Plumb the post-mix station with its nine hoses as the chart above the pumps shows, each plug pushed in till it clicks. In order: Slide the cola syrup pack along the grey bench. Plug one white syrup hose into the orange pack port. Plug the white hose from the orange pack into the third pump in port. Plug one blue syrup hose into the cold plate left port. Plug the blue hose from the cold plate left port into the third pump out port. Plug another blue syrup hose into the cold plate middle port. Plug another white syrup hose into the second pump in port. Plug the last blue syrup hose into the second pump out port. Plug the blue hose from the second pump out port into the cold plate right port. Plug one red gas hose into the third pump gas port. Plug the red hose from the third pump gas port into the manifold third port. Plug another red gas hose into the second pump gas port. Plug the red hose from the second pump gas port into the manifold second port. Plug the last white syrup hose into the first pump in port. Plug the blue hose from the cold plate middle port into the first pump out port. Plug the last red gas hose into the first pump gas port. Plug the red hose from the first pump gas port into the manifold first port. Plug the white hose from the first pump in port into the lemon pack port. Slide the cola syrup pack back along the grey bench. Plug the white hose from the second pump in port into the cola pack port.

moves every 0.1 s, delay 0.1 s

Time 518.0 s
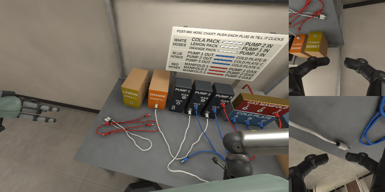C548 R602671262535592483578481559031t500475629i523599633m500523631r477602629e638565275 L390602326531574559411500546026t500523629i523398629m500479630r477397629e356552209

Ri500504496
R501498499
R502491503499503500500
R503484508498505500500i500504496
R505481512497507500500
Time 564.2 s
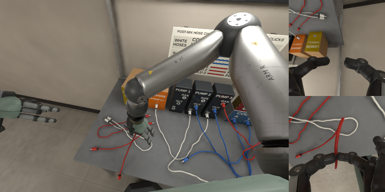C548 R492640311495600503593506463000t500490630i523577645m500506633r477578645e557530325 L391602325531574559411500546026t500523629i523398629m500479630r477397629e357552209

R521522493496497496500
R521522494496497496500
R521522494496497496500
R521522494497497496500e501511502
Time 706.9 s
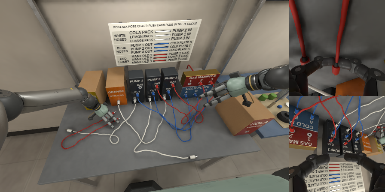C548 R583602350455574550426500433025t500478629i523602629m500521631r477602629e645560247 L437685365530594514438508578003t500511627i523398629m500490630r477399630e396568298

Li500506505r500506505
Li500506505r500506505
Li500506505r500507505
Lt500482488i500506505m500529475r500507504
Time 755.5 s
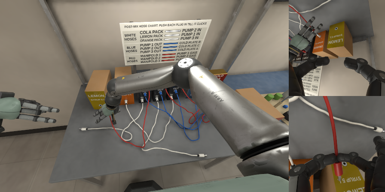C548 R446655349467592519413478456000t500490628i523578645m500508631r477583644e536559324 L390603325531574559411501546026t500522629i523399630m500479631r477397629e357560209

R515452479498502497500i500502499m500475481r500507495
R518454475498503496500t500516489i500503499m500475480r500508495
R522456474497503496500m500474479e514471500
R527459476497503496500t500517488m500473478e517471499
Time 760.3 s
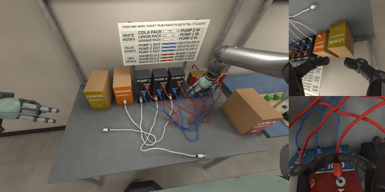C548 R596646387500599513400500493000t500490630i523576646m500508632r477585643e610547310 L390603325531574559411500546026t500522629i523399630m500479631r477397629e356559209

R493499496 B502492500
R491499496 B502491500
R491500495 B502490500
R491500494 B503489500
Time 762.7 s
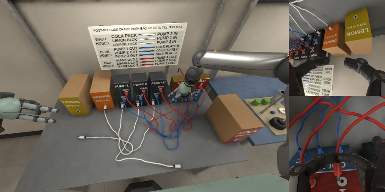C548 R562646374499599513400500494000t500490630i523576645m500508632r477586642e606546312 L390603325531574559411501546026t500522629i523399630m500479631r477397629e356559209

R488499493 B503487500
R489499495 B503487500
R490499495 B503488500
R490499495 B503488500
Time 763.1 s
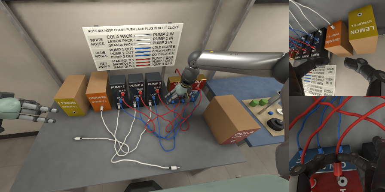C548 R557646372499599513400500493000t500490630i523576645m500508632r477586642e604546314 L390603325531574559411500546026t500522629i523399630m500479631r477397629e356559209

R491499496 B503489500
R492499496 B502491500
R493499496 B502492500
R493499496 B501492500
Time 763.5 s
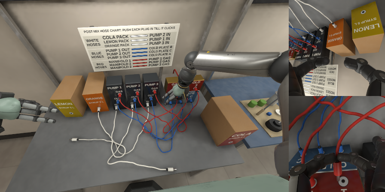C548 R552646371499599513400500494000t500490630i523576645m500508632r477586642e602546315 L389603325531574559411500546026t500522629i523399630m500479631r477397629e356559209

R495499496 B501493501
R497500497 B501495500
R497499498 B501496500
R498499498 B501497500
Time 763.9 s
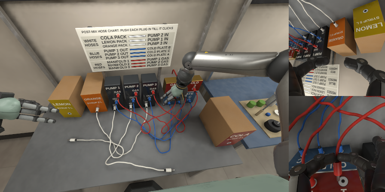C548 R550646370499599513400500493000t500490630i523576645m500508632r477586642e601546316 L390603325531574559411500546026t500522629i523399630m500479631r477397629e356559209

R499499498
B500499500
hold
hold
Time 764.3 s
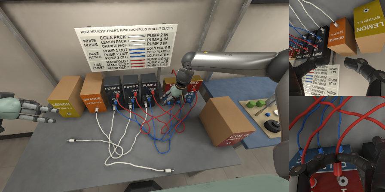C548 R550646369499599513400500494000t500490630i523576645m500508632r477586642e602546316 L390603325531574559411501546026t500522629i523399630m500479631r477397629e357559209

hold
hold
R500499500497499500500
R500499501494499499500
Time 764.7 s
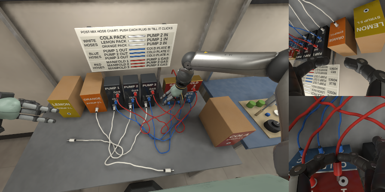C548 R550646370499599512400500493000t500490630i523576645m500508632r477586642e602546316 L390603325531574559411500546026t500522629i523399630m500479631r477397629e357559209

R499499501492499499500
R500499501492498499500
R500499501492498499500
R500499500493499499500
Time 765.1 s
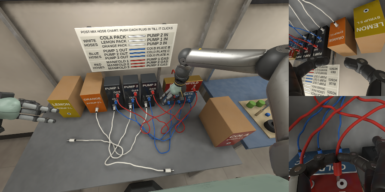C548 R549645370501600501400501491000t500490630i523576645m500508632r477586642e596546319 L390603325531574559411501546026t500522629i523399630m500479631r477397629e357559209

R499499500493499499500
R500498501492498499500e475496509
R500498502492498499500
R499498502493498499500e473497508
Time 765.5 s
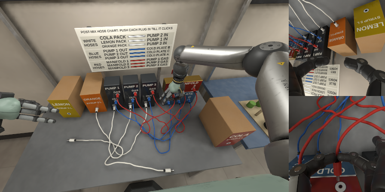C548 R549645371502599489401501488000t500490630i523576645m500508632r477586642e588546322 L390603325531574559411500546026t500522629i523399630m500479631r477397629e357559209

R499499500493499499500
R500498501494499499500e475498506
hold
hold
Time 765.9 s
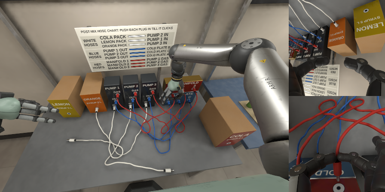C548 R548645371504598480401501486000t500490630i523576645m500508632r477586642e578544325 L390603325531574559411501546026t500522629i523399630m500479631r477397629e357559209

hold
hold
hold
hold
hold
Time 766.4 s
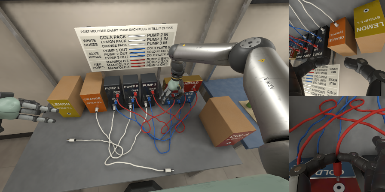C548 R548645371504598480401501486000t500490630i523576645m500508632r477586642e577544325 L390603325531574559411500546026t500522629i523399630m500479631r477397629e357559209

R502500499
R502500499
hold
hold
R500498504
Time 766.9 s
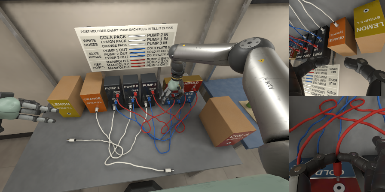C548 R548645371504598480401501486000t500490630i523576645m500508632r477586642e577544325 L390603325531574559411501546026t500522629i523399630m500479631r477397629e357559209

R500496509500499500500
R499497509
R499498507
R501499505501500500500
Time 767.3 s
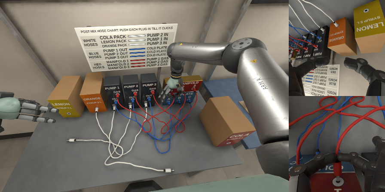C548 R548644375504598480401501485000t500490630i523576645m500508632r477586642e573545326 L390603325531574559411501546026t500522629i523399630m500479631r477397629e357559209

R502499504503500501500
R502500502508500501500
R502499501512500501500t500512491i500501500m500480486r500503498
R501498501514500502500t500514490m500477483
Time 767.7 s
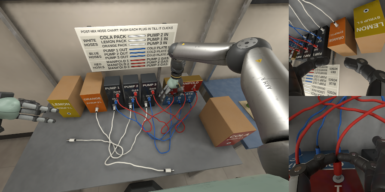C548 R548644377503599487401502486000t500490630i523576645m500508632r477586642e575544325 L390603325531574559411501546026t500522629i523399630m500479631r477397629e357559209

R501498501516500503500t500516488m500474480
R500498502516501503500t500518486m500472476
R500497502515501503500t500520484m500469473
R499497503513500502500t500522482m500467469
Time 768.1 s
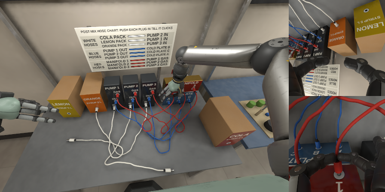C548 R548645377500600509401502487001t500490630i523577645m500508632r477586642e590543321 L390603325531574559411500546026t500522629i523399630m500479631r477397629e356559210

R499496503510500502500
R499495506506501501500
R499495508
R499495509
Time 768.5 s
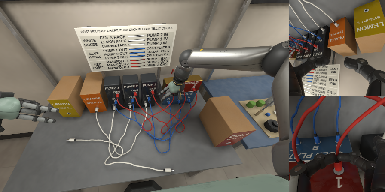C548 R547644379499598519401502488000t500491630i523577645m500509632r477587642e597543318 L390603325531574559411500546026t500522629i523399630m500479631r477397629e356559210

R498494512502500501500
R498494514
R498495516
hold
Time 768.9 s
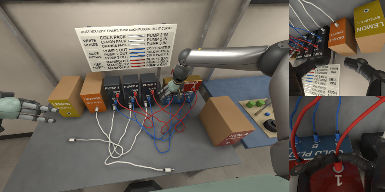C548 R547644381499598519401501487000t500491630i523577645m500509632r477587642e595543320 L389603326531574559411500546026t500522629i523399630m500479631r477397629e356559211

R499494511
R500495507
R500496503
R501497501
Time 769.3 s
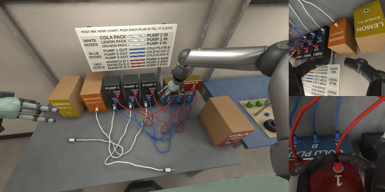C548 R547644381499598519401502487000t500491630i523577645m500509632r477587642e595543320 L389603326531574559411500546026t500522629i523399630m500479631r477397629e356559211

R501498499
R501497500
R500497502
hold
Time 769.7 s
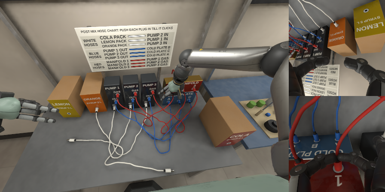C548 R547644380499598520401501488000t500491630i523577645m500509632r477587642e597543318 L390603325531574559411501546026t500522629i523399630m500479631r477397629e357559209

hold
hold
R501499501i500501500r500503498
R501500501500500500500t500514488i500507497m500475479r500504497
Rt500499495i500514492m500494492r500508494
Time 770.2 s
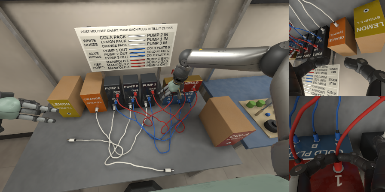C548 R547644380499598520401501488000t500491630i523578645m500509632r477587641e596543319 L390603325531574559411500546026t500522629i523399630m500479631r477397629e357559209

Rt500489500i500520487m500510498r500514489
Rt500487501i500517488m500513499
R502498499t500486502i500513490m500514501
R502493493t500493500m500507501e503494498
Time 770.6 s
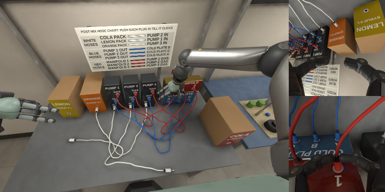C548 R547644381499598520401502488013t500484629i523596635m500514630r477595636e596543319 L390603325531574559411501546026t500522629i523399630m500479631r477397629e357559209

R502487488t500498499m500502500r500506495e506490496
R503482485m500499500
R503481483
R502483486
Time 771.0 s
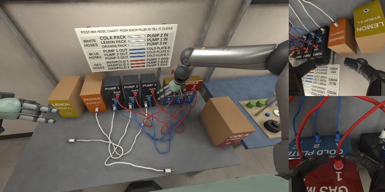C548 R548640377499598520401501488027t500477629i523602629m500521630r477600631e599540317 L390604325531574559411501546026t500522629i523399630m500479631r477397629e357560209

R502487490
R502493494
hold
hold
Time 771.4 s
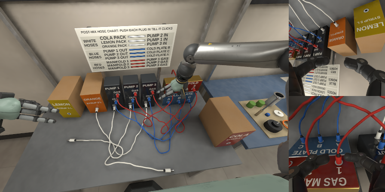C548 R548635372499598520401501488025t500478629i523602629m500521630r477603629e602538314 L390604325531574559411501546026t500522629i523399630m500479631r477397629e357559209

hold
R503490492501499500500 L499505502499496500500
R507481485502498501500 L497512505497491500500
R516475483505494502500 L496517507495486500500
R523476483507490502500 L496519508495483500500
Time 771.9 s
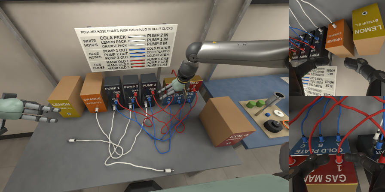C548 R549631369498598522401501486025t500478629i523602629m500521630r477603629e606536312 L389607326528576559409502540026t500522629i523399630m500479631r477397629e357559210

R527479485509488503500 L497522507494482499500
R529482488510487504500 L497522508494482499500
R528482489510487505500e540509455 L498522506495482500500
R527481488509487505500 L499521505496481500500
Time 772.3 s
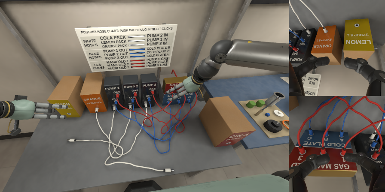C548 R560622364489594533405500470025t500478629i523602629m500521630r477603629e624537296 L386616330514581558401506515026t500522629i523399630m500479631r477397629e355555218

R528480487509487505500 L500521503496481499500
R528480487509487505500 L501521501496482499500
R527482487509487506500 L502520500497482499500
R526482487509487507500 L502520499497481499500
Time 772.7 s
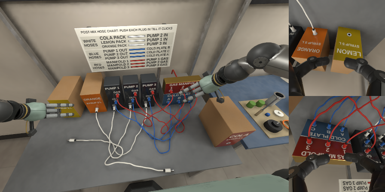C548 R571613359475587543413499452025t500478629i523602629m500520630r477603629e639544274 L385626332499584554401507487026t500522629i523399630m500479631r477397629e355552227

R524482485509488506500 L503519498497481499500
R521483484508489506500 L504518497497481498500
R515486485506492505500 L505517496498481498500
R509490488505495503500 L505517495498481499500
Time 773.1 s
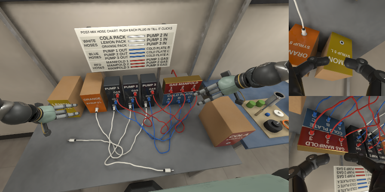C548 R581605353459578548423499436025t500478629i523602629m500520630r477603629e645556253 L386635332486587548409509459026t500522629i523399630m500479631r477397629e355549239

R504494493 L506517494498481499500
L506516494499481499500
L507516493499481499500
L507516492499481498500
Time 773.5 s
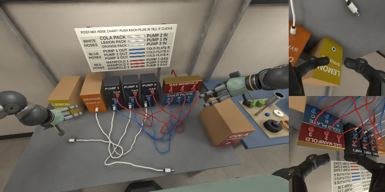C548 R584602350455574550426500433025t500478629i523602629m500520630r477603629e645559247 L389642329475588541424509435026t500522629i523399630m500479631r477397629e358548252

L507516491499480498500
R500499498 L506517491499481499500
L506518492499481499500e516504532
L506518492499481498500e516502531
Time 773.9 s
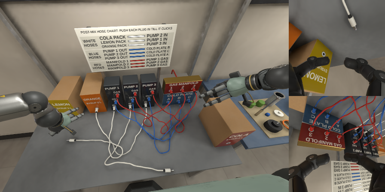C548 R584602350455574550426500433025t500478629i523602629m500520630r477603629e645559247 L391650326467589531446509416026t500522629i523399630m500479631r477397629e364550264

L507516492500481498500e516502527
L507514492500481498500e515504524
L507513491500481498500
L507514491500481498500
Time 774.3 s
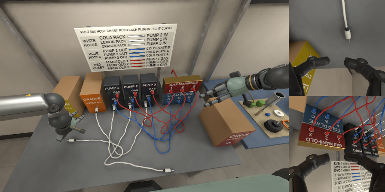C548 R584602350455574550426500433025t500478629i523602629m500520630r477603629e645559247 L394657322462590520472510404026t500522629i523399630m500479631r477397629e370551275

L505520492500481498500
L502525494500484499500
L499527495500490499500
L496523497500496499500
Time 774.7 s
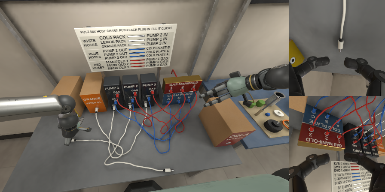C548 R584602350455574550426500433025t500478629i523602629m500520630r477603629e645559247 L396666319460591509499510401026t500522629i523399630m500479631r477397629e375557282

L496513498
hold
hold
hold
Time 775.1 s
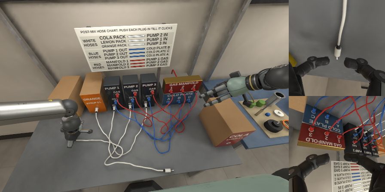C548 R584602350455574550426500433025t500478629i523602629m500520630r477603629e645559247 L395672319461592508503510401026t500522629i523399630m500479631r477397629e376560282

hold
hold
R498499499 L499500499
R498498499 L499500500
hold
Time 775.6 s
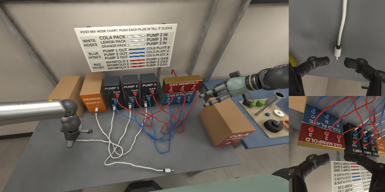C548 R583602350455574550426500433025t500478629i523602629m500520630r477603629e645559247 L395672319461592508503510401026t500522629i523399630m500479631r477397629e376560282

hold
hold
L498509499500499500500t500497500m500503500
L497518500t500496500m500505500
L497523500t500496500m500505500e507510506
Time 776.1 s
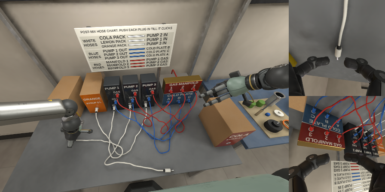C548 R583602350455574550426500433025t500478629i523602629m500520630r477603629e645559247 L395674319461592508503510401025t500522629i523399630m500479631r477397629e376561282

L498522501t500501500m500501500e507509506
L498519500t500495498i500501500m500508496r500503503e504514501
L497514499t500501500i500499499m500501500r500500501e500513497
R499499498 L498507499t500500499m500501500
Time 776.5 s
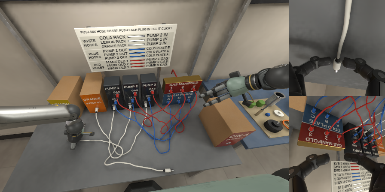C548 R583602350455574549426500433025t500478629i523602629m500520630r477603629e645559247 L394683319460592507504510401018t500519629i523399631m500484630r477397629e378566284

Lt500494497i500499499m500509496r500502501
Lt500489495i500502502m500517490r500505504
Lt500500502i500496496m500497502r500497498
Li500497498r500496496
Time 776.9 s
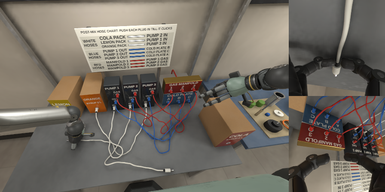C548 R583602350455574550426500433025t500478629i523602629m500520630r477603629e645559247 L393685320460592507504510401004t500515626i523401633m500493626r477402633e378568284

Lm500490505r500497497
Lt500504503i500498498m500495502r500496496
L499500498t500498502i500499499m500504500
L498501498t500496502
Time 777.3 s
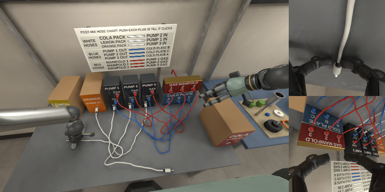C548 R583602350455574550426500433025t500478629i523602629m500520630r477603629e645559247 L393685320461592508504510401014t500515628i523399631m500484631r477403634e378568283

L497501498t500496501
L496501499t500496501m500505500
L496502500m500505500
Lt500499499i500499499m500506497r500496496
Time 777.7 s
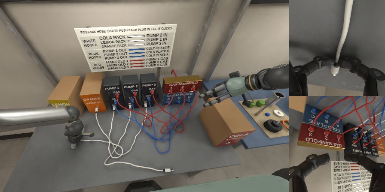C548 R583602350455574550426500433025t500478629i523602629m500520630r477603629e645559247 L393685320461592508504510401005t500511628i523399631m500489631r477402633e378568283

L497502499t500491494i500501501m500519487r500498498
L497502499t500483488i500504504m500528476r500501501
Lt500481486i500507505m500530473r500504503
Li500508506m500529475r500505504
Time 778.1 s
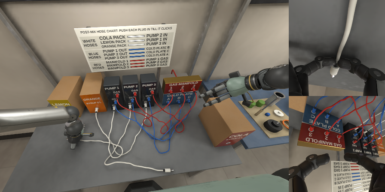C548 R583602350455574550426500433025t500478629i523602629m500520630r477603629e645559247 L392685320461592508504510401001t500510627i523400632m500492630r477403634e377568283

Lt500482487i500506505m500529475r500505504
Li500506505r500505504
hold
L499495498t500482487i500508506
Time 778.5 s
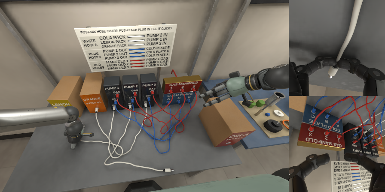C548 R583602350455574550426500433025t500478629i523602629m500520630r477603629e645559247 L392685320461592508504510401000t500509627i523402634m500492630r477409638e377568283

L498486498
L498473500500501500500
L498460500500503500500t500484489i500504503m500527479r500500499
L495457501500507499500t500487492i500505503m500523484r500502501
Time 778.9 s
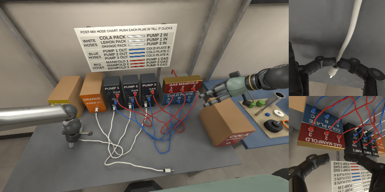C548 R583602350455575549426500433025t500478629i523602629m500520630r477603629e645559247 L392679319461592509503510401000t500509627i523409639m500492630r477413641e376565281

L493461504500513498500t500490495m500518489e482474481
L491474505500516498500t500488493i500501500m500521486r500498498
L490487506501518498500t500486491i500497498m500524482r500495497
L489497506500518497500
